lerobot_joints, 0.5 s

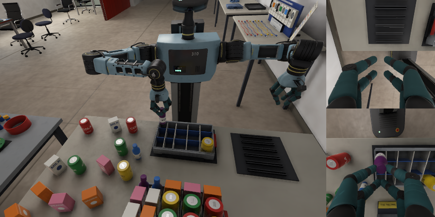R joints 104 49 -94 130 101 -89 -5, 346 -129 169, 1 0 -100, 8 100 0, 14, tips 18 -14 130, 19 17 131, -19 5 130, -19 -5 130. L joints 127 97 -104 123 -80 112 -67, 332 402 230, 0 0 -100, -10 -100 0, 14, tips 18 15 131, 19 -15 131, -19 -16 131, -19 15 131. Torso joints 673. Base. Camera 937 -33 703, -75 -11 -66, -9 99 -6
{"right_j1.pos": 104.2, "right_j2.pos": 49.4, "right_j3.pos": -94.1, "right_j4.pos": 130.3, "right_j5.pos": 100.9, "right_j6.pos": -88.9, "right_j7.pos": -4.8, "right_grip.pos": 13, "right_thumb_x.pos": 18.2, "right_thumb_y.pos": -13.7, "right_thumb_z.pos": 130.0, "right_index_x.pos": 18.6, "right_index_y.pos": 16.9, "right_index_z.pos": 130.8, "right_middle_x.pos": -18.6, "right_middle_y.pos": 5.2, "right_middle_z.pos": 130.1, "right_ring_x.pos": -18.6, "right_ring_y.pos": -5.2, "right_ring_z.pos": 130.2, "left_j1.pos": 127.1, "left_j2.pos": 96.6, "left_j3.pos": -103.5, "left_j4.pos": 122.9, "left_j5.pos": -80.2, "left_j6.pos": 111.8, "left_j7.pos": -66.9, "left_grip.pos": 12, "left_thumb_x.pos": 18.2, "left_thumb_y.pos": 14.7, "left_thumb_z.pos": 131.4, "left_index_x.pos": 18.6, "left_index_y.pos": -15.3, "left_index_z.pos": 130.8, "left_middle_x.pos": -18.6, "left_middle_y.pos": -15.6, "left_middle_z.pos": 131.2, "left_ring_x.pos": -18.6, "left_ring_y.pos": 15.2, "left_ring_z.pos": 130.6, "t1.pos": 673.3, "forward.pos": 0.0, "left.pos": 0.0, "turn_left.pos": 0.0}

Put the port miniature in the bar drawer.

{"right_j1.pos": 101.5, "right_j2.pos": 50.4, "right_j3.pos": -95.9, "right_j4.pos": 131.0, "right_j5.pos": 97.5, "right_j6.pos": -86.2, "right_j7.pos": -5.2, "right_grip.pos": 0, "right_thumb_x.pos": 18.3, "right_thumb_y.pos": 0.8, "right_thumb_z.pos": 123.4, "right_index_x.pos": 18.6, "right_index_y.pos": -7.0, "right_index_z.pos": 119.9, "right_middle_x.pos": -18.6, "right_middle_y.pos": -15.4, "right_middle_z.pos": 118.1, "right_ring_x.pos": -18.6, "right_ring_y.pos": 15.4, "right_ring_z.pos": 118.1, "left_j1.pos": 127.1, "left_j2.pos": 96.6, "left_j3.pos": -103.5, "left_j4.pos": 122.9, "left_j5.pos": -80.3, "left_j6.pos": 111.8, "left_j7.pos": -66.9, "left_grip.pos": 12, "left_thumb_x.pos": 18.2, "left_thumb_y.pos": 14.7, "left_thumb_z.pos": 131.4, "left_index_x.pos": 18.6, "left_index_y.pos": -15.1, "left_index_z.pos": 130.7, "left_middle_x.pos": -18.6, "left_middle_y.pos": -15.3, "left_middle_z.pos": 131.2, "left_ring_x.pos": -18.6, "left_ring_y.pos": 15.1, "left_ring_z.pos": 130.6, "t1.pos": 673.3, "forward.pos": -0.1, "left.pos": -0.1, "turn_left.pos": 0.0}
